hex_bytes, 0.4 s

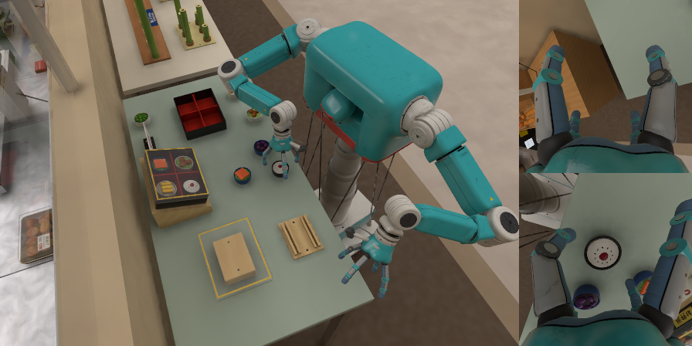R 45 1040 801, -2 99 -17, -99 -4 -12, 102, tips 0 -58 124, 96 0 109, 0 57 123, -96 0 109. L 246 953 341, -39 81 -44, -58 16 80, 126, tips 0 73 123, 73 0 123, 0 -73 123, -73 0 123. Base. Camera 1107, -3 81 58, 100 3 0

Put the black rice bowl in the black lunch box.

7EB80D8AA7F97E27FB66F80086F80180080080080075D7FF800800800800800800800800800000800800800800800800800800800800800800800800800
